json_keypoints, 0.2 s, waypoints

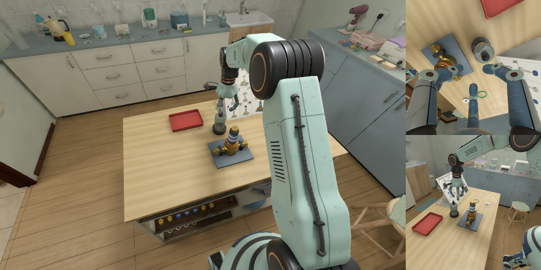R 602 -95 1002, 1 -1 -100, 56 -83 1, 43, tips 0 -30 146, 25 14 146, -25 15 146. Base. Camera 43 188 1553, 60 -19 -77, -30 -96 0
{"arm": {"points": [600.6, -93.9, 1121.8, 584.2, -68.9, 1001.4, 619.6, -120.7, 1002.2], "thumb": [0.0, -30.0, 145.8], "index": [24.9, 14.2, 145.7], "middle": [-25.4, 14.8, 145.6]}, "base": [0.0, 0.0, 0.000]}

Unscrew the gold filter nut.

{"arm": {"points": [569.6, -95.4, 1131.8, 566.2, -63.4, 1011.7, 574.3, -127.6, 1011.8], "thumb": [0.0, -30.8, 146.7], "index": [26.7, 15.3, 146.5], "middle": [-27.1, 15.6, 146.5]}, "base": [0.3, 0.3, -0.001]}
